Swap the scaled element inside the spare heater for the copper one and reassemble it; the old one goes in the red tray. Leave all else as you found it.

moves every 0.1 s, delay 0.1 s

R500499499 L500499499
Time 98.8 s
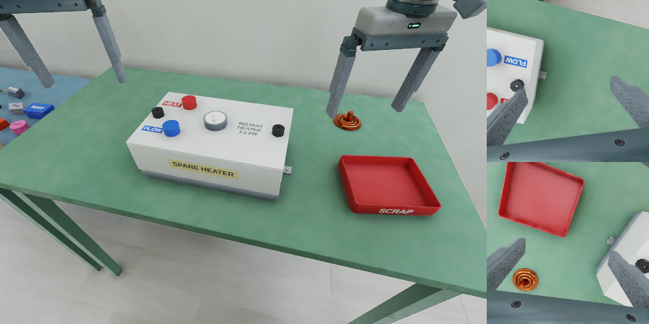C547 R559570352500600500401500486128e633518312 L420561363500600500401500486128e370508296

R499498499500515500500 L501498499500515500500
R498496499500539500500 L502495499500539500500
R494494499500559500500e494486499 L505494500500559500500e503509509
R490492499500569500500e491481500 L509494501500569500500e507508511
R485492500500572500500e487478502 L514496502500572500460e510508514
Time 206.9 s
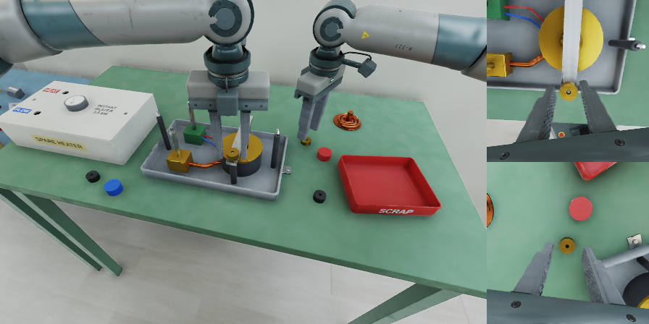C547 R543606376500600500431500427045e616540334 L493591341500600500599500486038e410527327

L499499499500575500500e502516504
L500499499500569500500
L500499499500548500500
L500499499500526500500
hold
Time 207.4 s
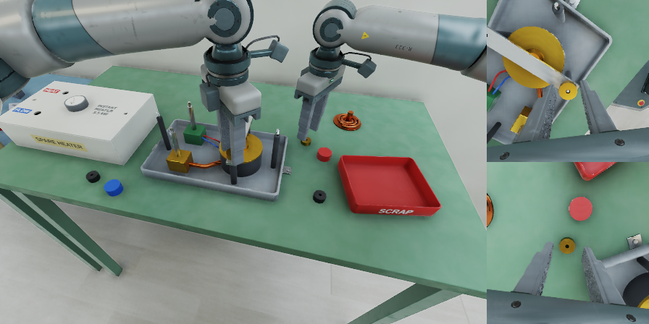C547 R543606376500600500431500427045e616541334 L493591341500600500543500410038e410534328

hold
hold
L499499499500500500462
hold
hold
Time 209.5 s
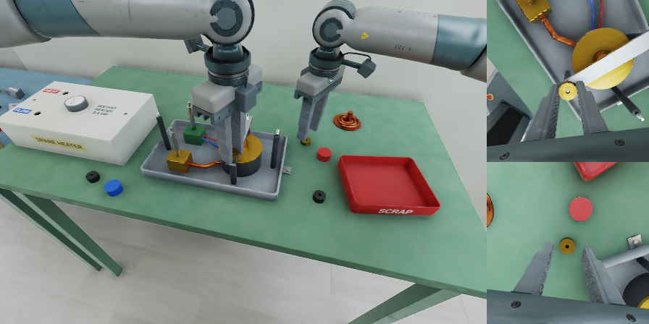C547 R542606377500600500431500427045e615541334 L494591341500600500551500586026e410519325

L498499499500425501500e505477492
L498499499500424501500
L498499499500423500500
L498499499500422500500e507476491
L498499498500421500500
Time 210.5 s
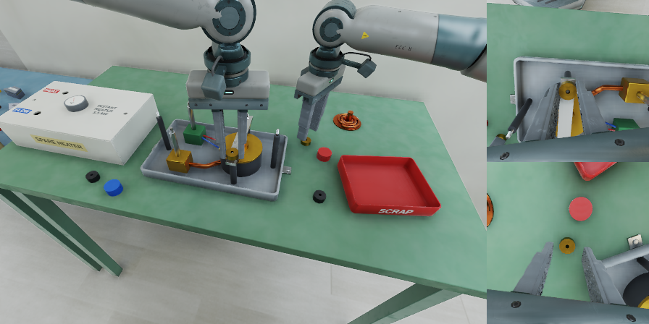C547 R542606376500600500431500427045e615541334 L493590341500600500400500490026e415499317

L499497498500422500500
L499497498500422500500e522469482
L499497499500424500500
L499497499500443500500
hold
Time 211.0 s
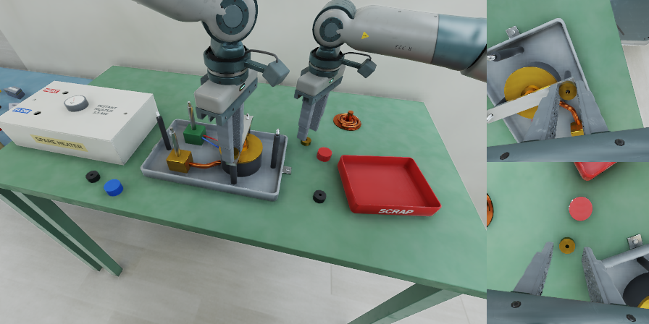C547 R542606376500600500431500427045e616540334 L493590341500600500465500406026e423486309

hold
hold
hold
hold
R499490498501503500500 L499490498
R497479498501507500500 L498481498e497493494
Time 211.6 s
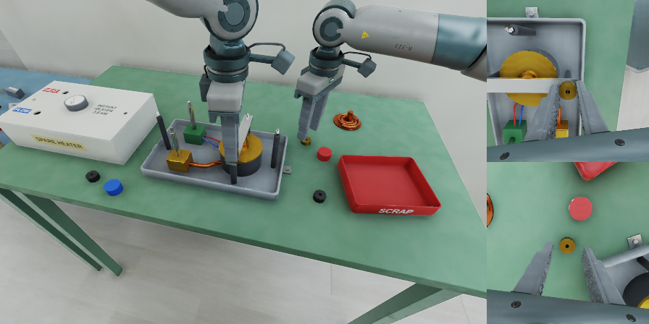C547 R542606377500600500431500427045e615540334 L493590341500600500492500400026e425483307

R490462495501514500500 L493475497
R481450491500520500500 L484477495
R467445486500527500500e475467508 L467492492
R454448481500532500500e465463511 L451508489
R442456476500535500500 L437523486500501500500
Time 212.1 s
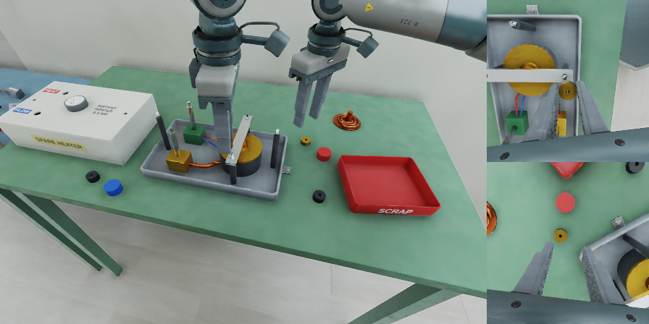C547 R537592375500600501418500443045e612533335 L489583340500600500492500400026e420480303

R435466473500537500500 L430530484
R431476470499537500500 L427534482500502500500e442514486
R430485470499536500500 L427536482499502500500e443517485
R437498473500532500500 L430539482499502500500e442525487
R448511477500529500500 L436542483499502501500e434544494
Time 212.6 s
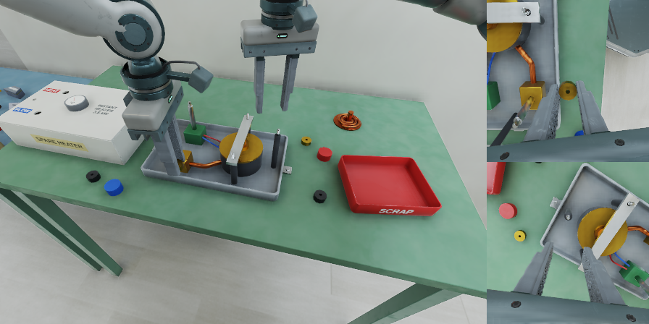C547 R512578364501600500400501491045e593519340 L462594334501600500490500400026e398483298

R466521485500522501500 L452543487500502501500e443550501
R481524491500516501500 L469540492e458551507
R493518496500509501500 L486531496e476539510
L496521498500501501500e487529510
L500511499
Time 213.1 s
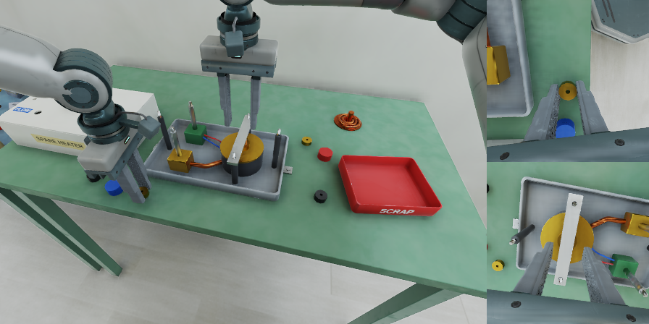C547 R498585358501600500402501522045e581519343 L443611329500600500488500401026e377501297

hold
hold
hold
L500502499500500500500
hold
hold
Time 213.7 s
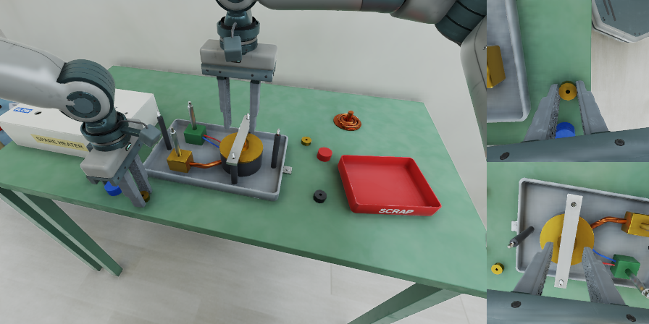C547 R498586358500600500403500523045e581519344 L443614330500600500487500401026e375505298

hold
hold
R501499500
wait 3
R501506499
R501512499500501500500
R502517500
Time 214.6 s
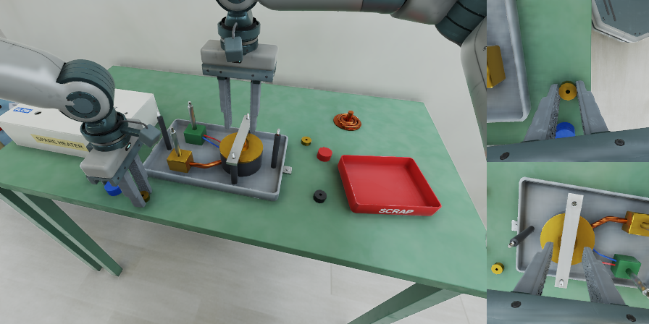C547 R498586358500600500403500523045e581520344 L443614330500600500487500401026e375505298

R501518500
R501516500
R500513499
R500508499
R500504499
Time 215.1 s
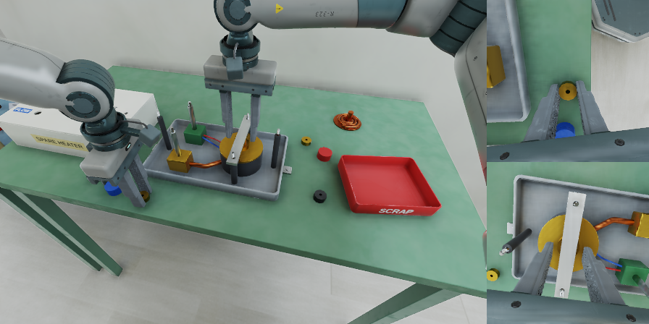C547 R498593359500600500403500523045e582524345 L443614330500600500487500401026e375505298

hold
hold
R500500499500500500460 L500502499500500500519
R500499499500500500460
R500499499500500500473
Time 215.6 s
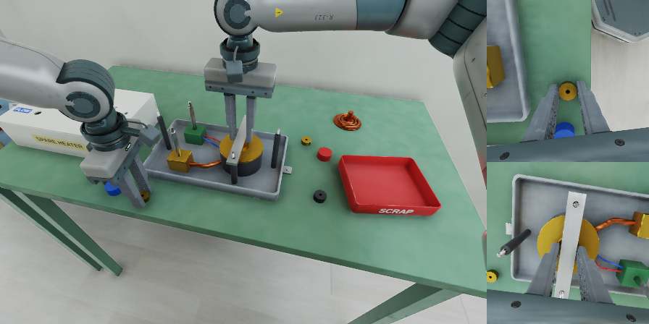C547 R498594358500600500403500523023e582524345 L443614329500600500487500401043e375505298

hold
R501499499
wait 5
L502499500
hold
hold
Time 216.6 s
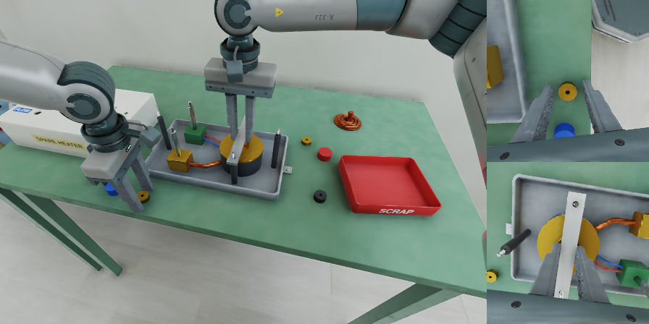C547 R498594358500600500403500523023e582524345 L443614329500600500487500401045e375505298

hold
hold
R500493499 L500489499
R500486499e499491498 L501476499
R500478499 L504456501
R501473499 L509441503500501500512
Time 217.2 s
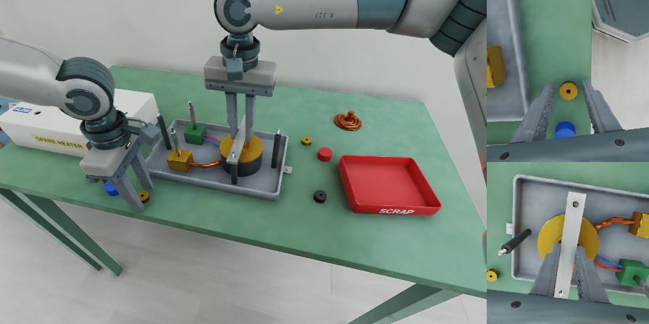C547 R498593358500600500403500523023e582523344 L443612329500600500487500401045e375504297

R505465504 L519432509500503500500
R512460513 L531431515500505500500
R526464530 L547442523500506500500e542473512
R539476545 L560456529500506500500
R549492557 L570472534500507501500
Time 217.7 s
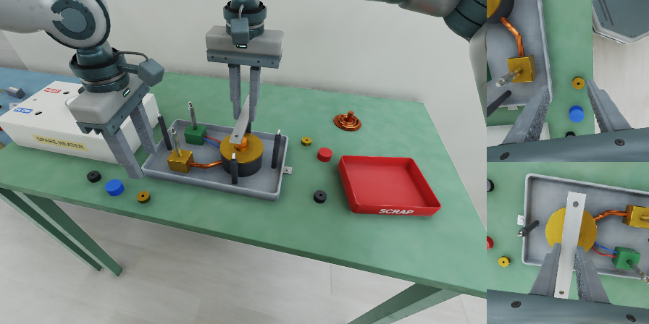C547 R501579363500600500403500523023e584517342 L452587335501600500483500401057e382493294

R553505562e522514498 L574486536500507500500
R554517563e519518500 L576496537500507500500
R552525561e515521501 L574504537501507499500
R549535558 L569514534501506499500
R545546553 L561524530501506499500
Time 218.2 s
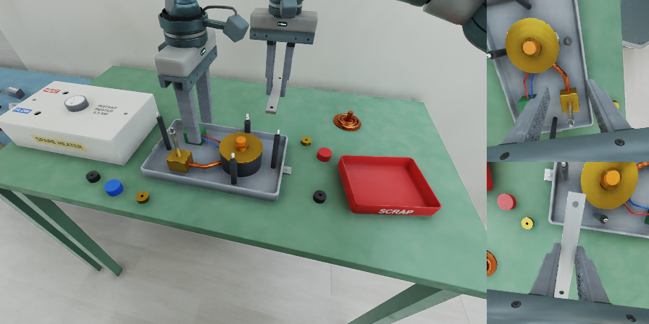C547 R522581387500600499403500523023e592523341 L481580349500600499473499404057e409491309

R537559543 L542530521501504500500e544525526
R528566533 L523530512501503500500e526520518
R517563519 L508521505e511513510
R508553509 L501511501e503508505
R502538503 Le501504502
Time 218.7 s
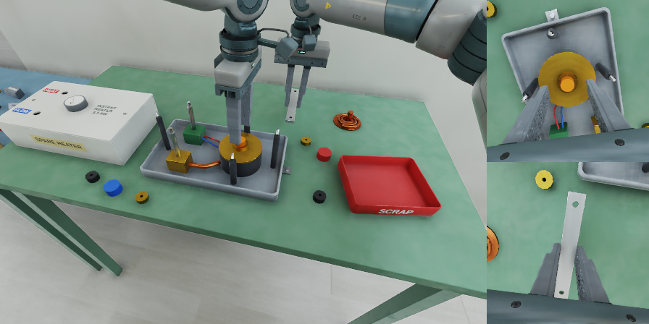C547 R536604404500600499403500524023e595536343 L498590358499600499468499405057e426499318

R500525500
R499513499
R499506499
hold
hold
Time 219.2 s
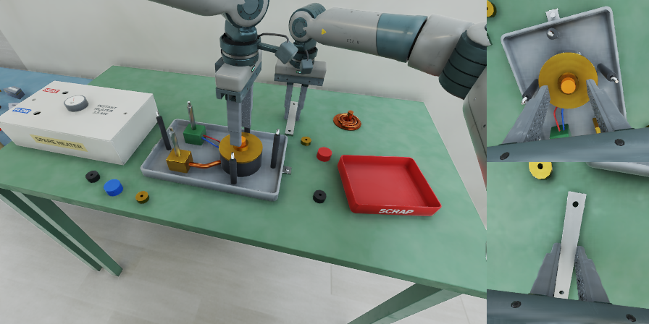C547 R537615406500600500403500523023e595542344 L498591358500600500468500405057e426499319

hold
hold
hold
L498500499
hold
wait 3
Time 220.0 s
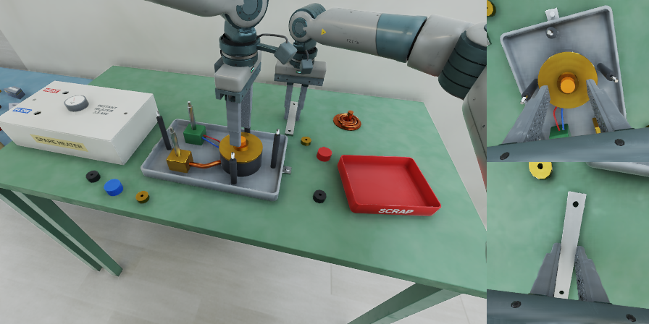C547 R537615406500600500403500523023e595542344 L498592358500600500468500405057e426499319

L500505499
L500510499
L500516499
L499518499
L499516499
L499512499
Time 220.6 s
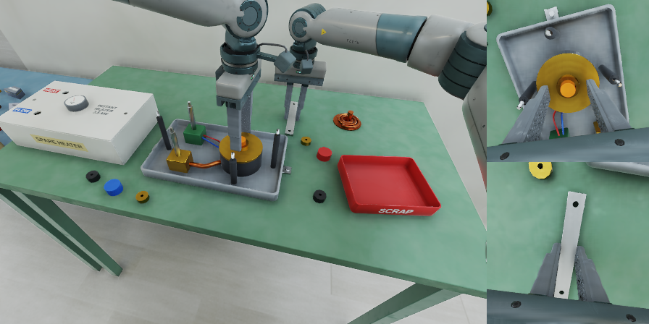C547 R537615406500600500403500523023e595542344 L498596358500600500468500405057e426501321

L499507499
L499504499
hold
hold
R499502498500500500523 L499499499500500500460
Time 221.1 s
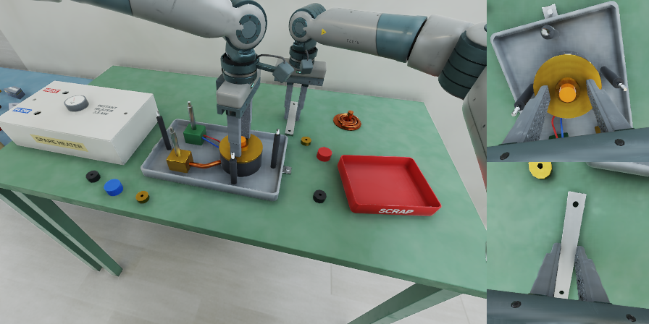C547 R537615406500600500403500523023e595542344 L498600358500600500468500405057e426503321

L500499499500500500460
L500499499500500499460
L500499499500500499490
L499499499500500500490
L499499499500500500490
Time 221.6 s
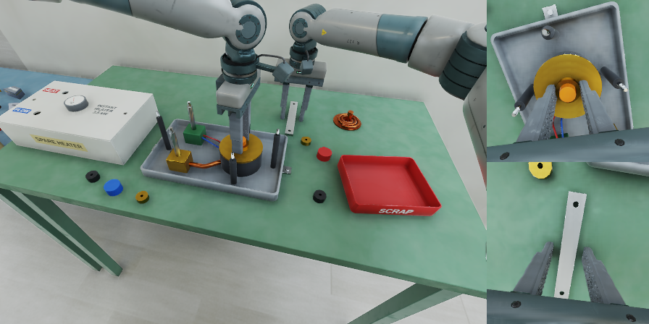C547 R537615406500600500403500523045e596542344 L498600358500600500468500405037e426503321

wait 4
L499490499
R499499499 L498479499
R499491498 L496460500e496483490
R498479498500500500488 L491444500e492476485
R495459494 L481432500e484472480
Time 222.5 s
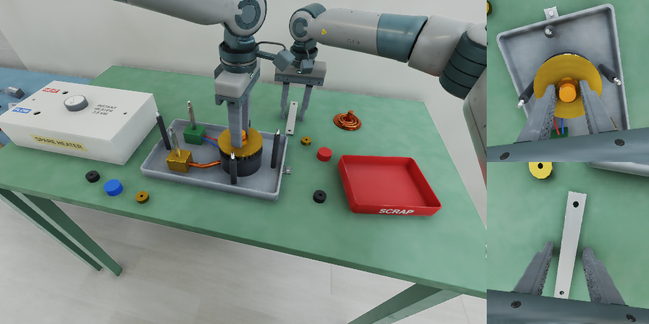C547 R537614405500600500403500523043e596542343 L497592358500600500468500405037e425501320

R490443487 L470428499e476473478
R480437476 L455434500e466478477
R469440464 L443442501e458483477
R460452453 L432455502e451490477
R454464444 L426465502e448496477
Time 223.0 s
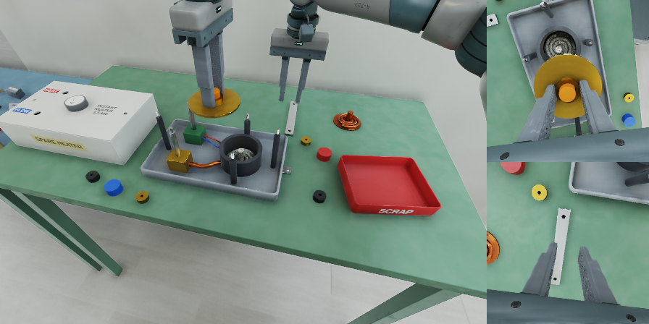C547 R530593398500600500403500523034e595531342 L482566359500600500468500405037e414490310

R450477439 L422474502e447501476
R448487436 L421480502e448505476
R447497435 L423489502e452509479
R448506436499499500500 L430502502e456514483
R454520444 L445522501e463520490
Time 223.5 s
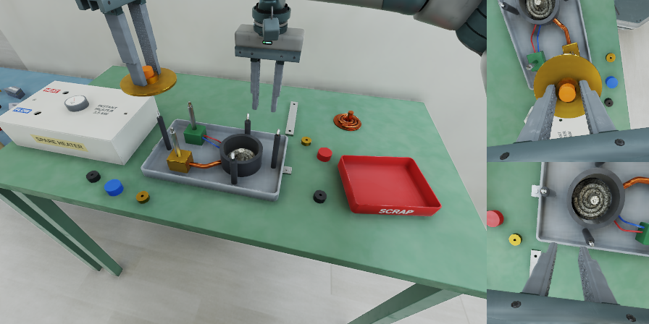C547 R510585373500600501403500523034e590523342 L450557360501600500468500405037e392489300

R462532453 L461539501e471524497
R476537469 L477543500e481522503
R488534483 L490536500e489518505
R496522492 L497521499e495511505
Le499506504
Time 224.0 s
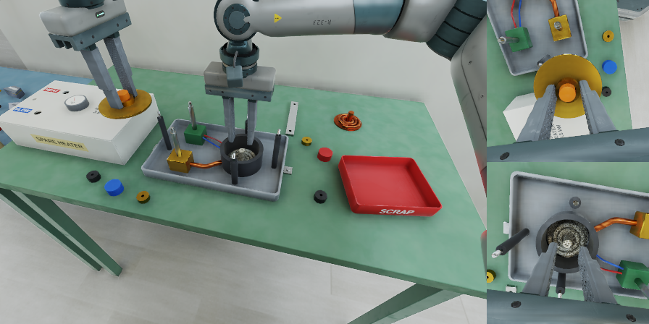C547 R498597358501600500403501523034e582525345 L437572361500600500468500405037e381497297

L501501498
hold
hold
hold
hold
L501498499
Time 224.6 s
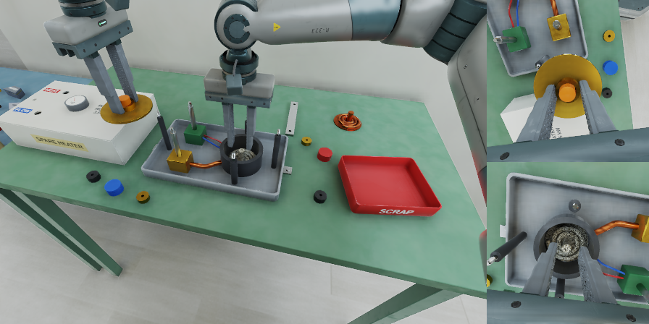C547 R498599358500600500403500523034e581527346 L437574361500600500468500405037e380498298

L502498499
hold
L502498499
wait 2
R501506500
R502513500
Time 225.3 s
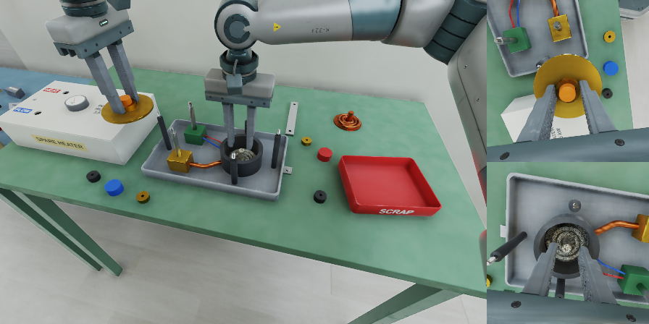C547 R498599358500600500403500523034e581527346 L437574361500600500468500405037e380498298

R503520500
R502522500
R501520500
R501515499
R501509498
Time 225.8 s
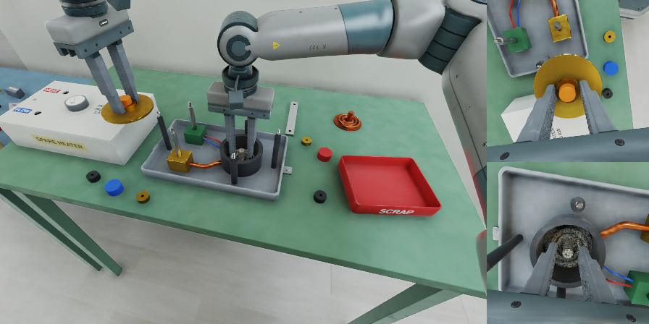C547 R498607358500600500403500523034e582531346 L437574361500600500468500405037e380498298

R501505499
hold
R500500499
hold
R500499499500500500467
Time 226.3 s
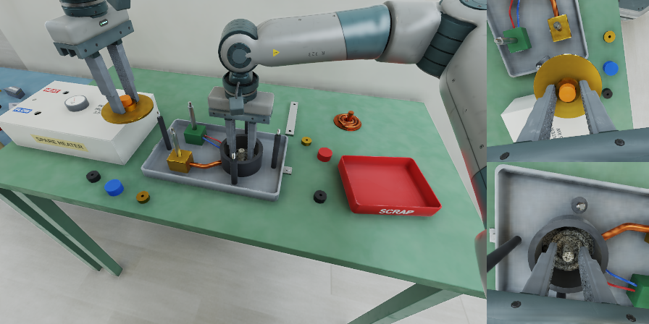C547 R498609358500600500403500523034e582533347 L437574361500600500468500405037e380498298

hold
hold
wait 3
R499495499498500490500
R499492499496500483500e454486505
R499490499498500491500
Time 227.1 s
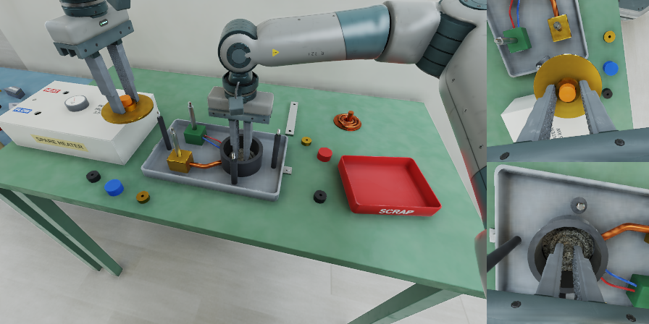C547 R498609358501600500403501523015e581533347 L437573361500600500468500405037e380498298

R501490499502500506500
R503490498506500522500 L501497498
R504488498507500527500
R502487499503500513500
R500487499498500493500
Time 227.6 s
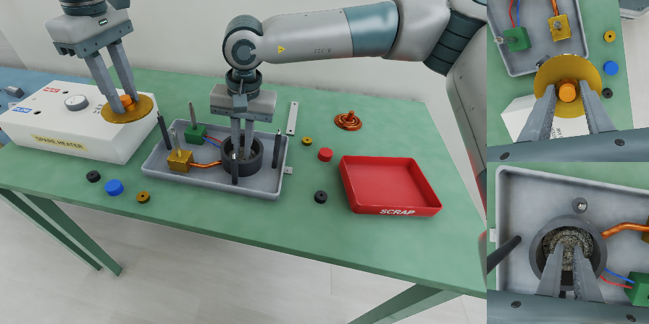C547 R499607358494600502403494522015e587533345 L437573361500600500468500405037e380498297

R497488500495500477500
R496486500495500473500
R498487499499500488500e468484503
R501488499503500507500
R503488498506500524500
